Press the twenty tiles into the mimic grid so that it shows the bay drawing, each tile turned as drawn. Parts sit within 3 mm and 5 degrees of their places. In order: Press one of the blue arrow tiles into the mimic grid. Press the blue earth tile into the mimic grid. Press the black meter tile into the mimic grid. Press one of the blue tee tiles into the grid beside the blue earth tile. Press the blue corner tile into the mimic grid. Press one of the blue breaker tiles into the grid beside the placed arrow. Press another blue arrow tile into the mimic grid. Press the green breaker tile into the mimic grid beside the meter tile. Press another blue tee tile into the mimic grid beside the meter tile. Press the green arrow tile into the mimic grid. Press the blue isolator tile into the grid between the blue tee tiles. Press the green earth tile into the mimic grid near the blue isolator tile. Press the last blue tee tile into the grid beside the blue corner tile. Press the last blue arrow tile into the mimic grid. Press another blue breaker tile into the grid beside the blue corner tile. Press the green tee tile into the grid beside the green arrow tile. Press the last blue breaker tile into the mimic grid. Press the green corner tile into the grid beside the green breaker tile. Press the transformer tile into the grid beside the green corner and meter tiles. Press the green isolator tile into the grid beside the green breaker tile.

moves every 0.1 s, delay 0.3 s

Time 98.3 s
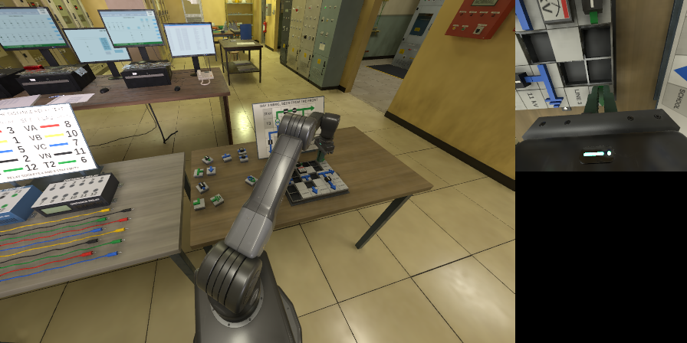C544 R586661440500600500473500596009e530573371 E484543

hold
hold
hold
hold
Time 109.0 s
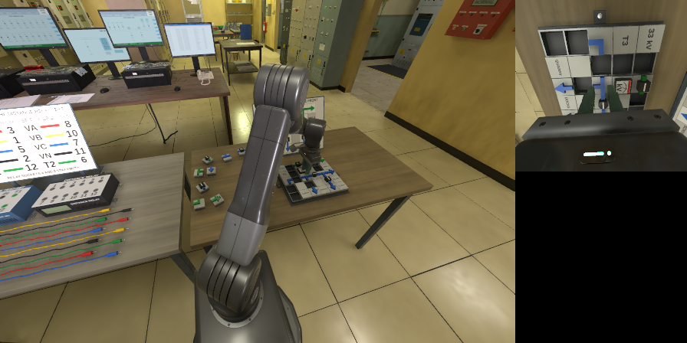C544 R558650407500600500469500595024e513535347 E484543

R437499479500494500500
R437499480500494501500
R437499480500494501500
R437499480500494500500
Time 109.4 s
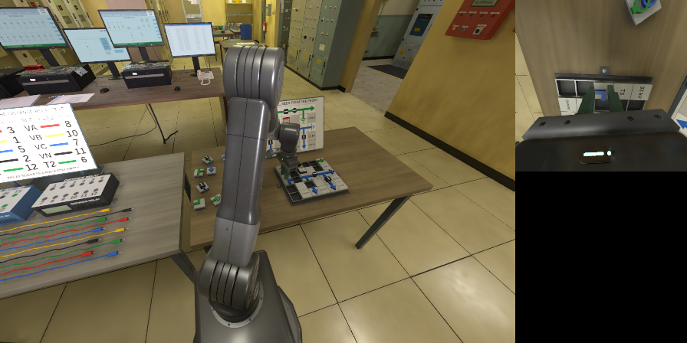C544 R529650397501600501461500592024e499526340 E484543

R437500479500495500500
R437500479500495501500
R437499480500494501500
R437499481500494501500
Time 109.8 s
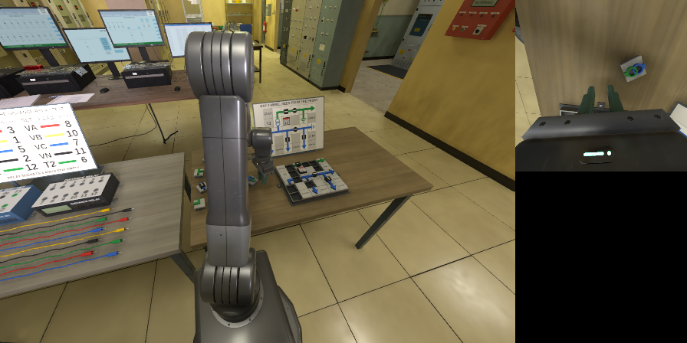C544 R505650390501600501454500589024e487521332 E484543

R438500480500494501500
R439502480500494501500
R442505482500495501500
R453508486499496501500
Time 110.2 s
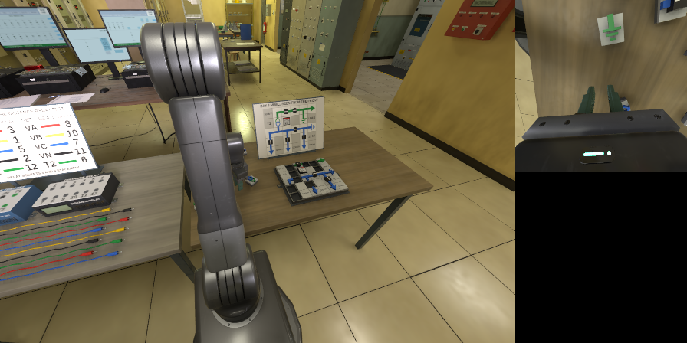C544 R476650380501600501446500584024e476518324 E484543

R466510490499497501500
R481509495
R492507497
R498503499
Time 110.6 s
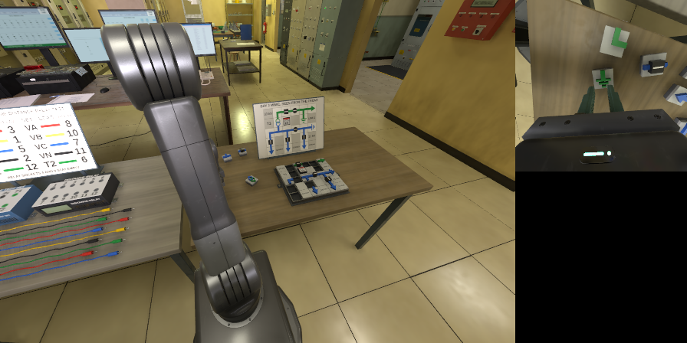C544 R454652373501600500440500580024e466518320 E484543

hold
R500500500
R500500500
hold
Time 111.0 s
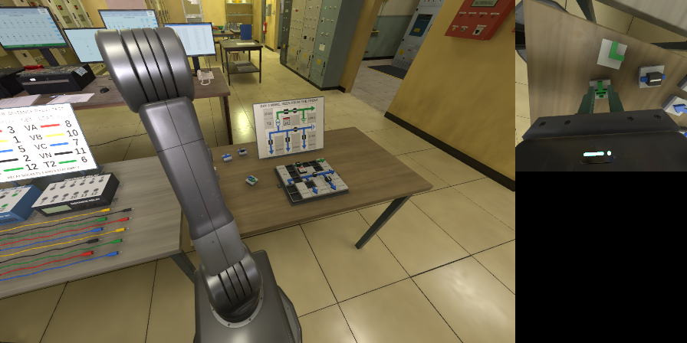C544 R451655372500600500439500580024e462519322 E484543

hold
R501500500
R502500500
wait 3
R501505499
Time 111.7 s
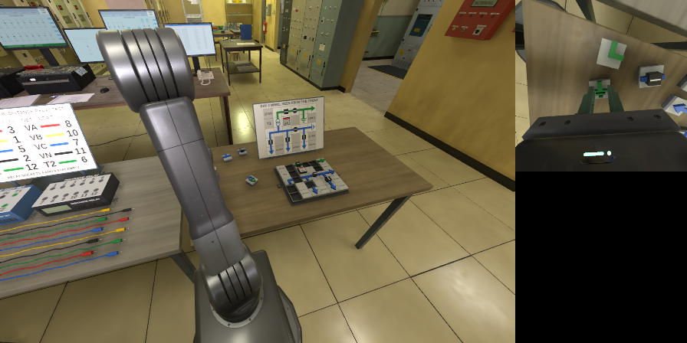C544 R451655372500600500440500580024e462519322 E484543

R501510498
R501513498
R501513498
R501511498
R501507499501499500477
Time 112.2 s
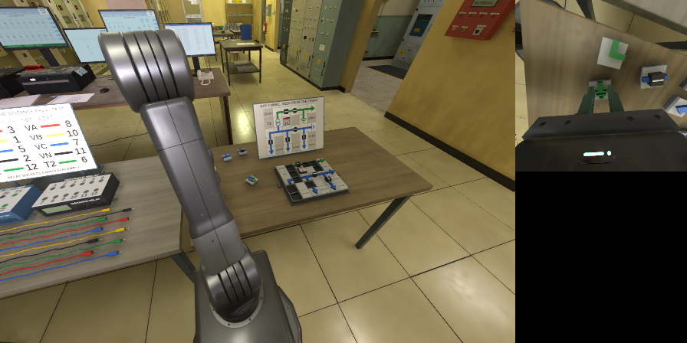C544 R451657372500600500440500580024e461520324 E484543

R501503499
R501500499500500500500
hold
R500499500
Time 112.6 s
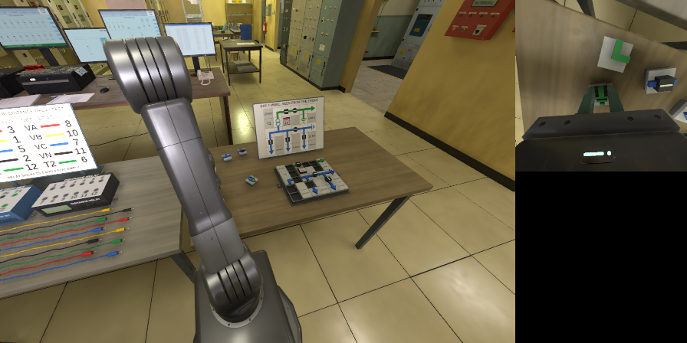C544 R451662371500600500439500580024e459522327 E484543

R500500500
R500499500
R500492499
R501484500
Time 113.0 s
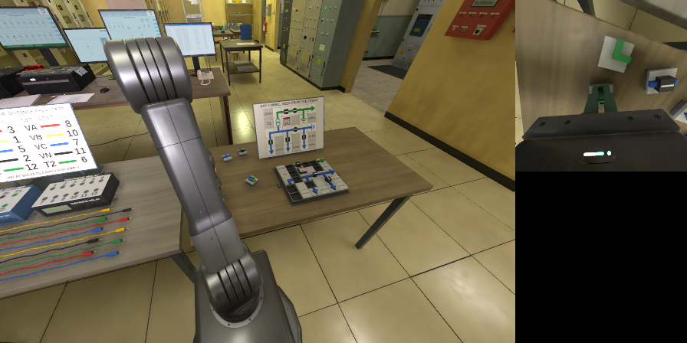C544 R451662371500600500439500579009e459522327 E484543

R506474501500502500500
R513469504500505500500
R527471511500512500500
R541479518500518500500
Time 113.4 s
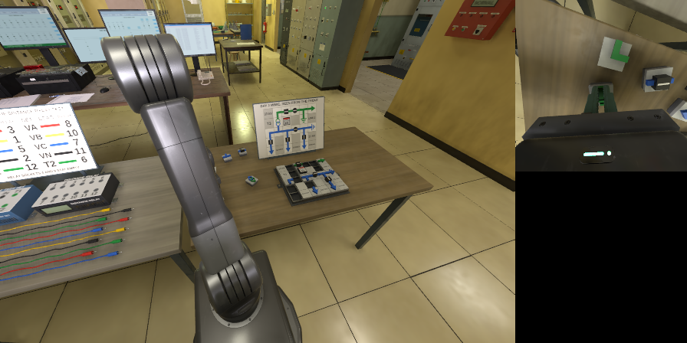C544 R451659371500600500439500579009e461521325 E484543

R554489524500523500500
R562496527500526499500
R566499528500528499500
R566500529500529499500
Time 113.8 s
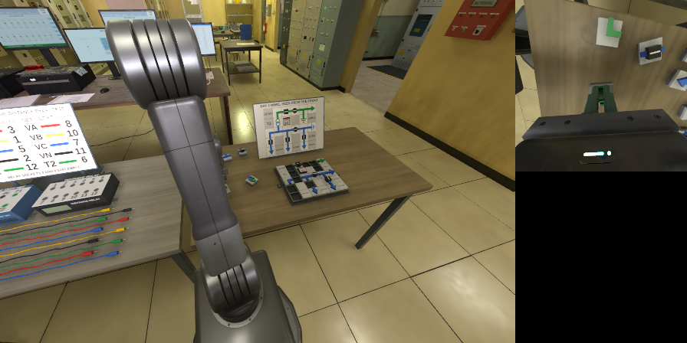C543 R462648376499600500453500588009e470517319 E484543

R566500529500529499500
R566501528500529499500
R566500528500529499500
R566500529501528499500
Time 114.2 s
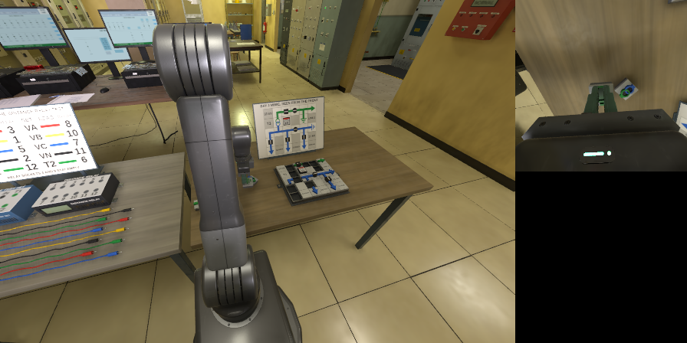C544 R488646388499600500491500600009e480519327 E484543

R566500529501528499500
R566500528500529499500
R566500528500529499500
R566500529500529499500
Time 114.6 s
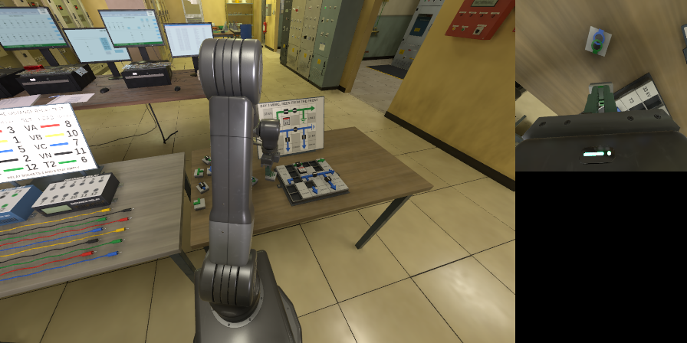C544 R516646401499600500532500595009e492524338 E484543

R565500529501528499500
R565500528501528499500
R563502527501528500500
R559505525500526500500
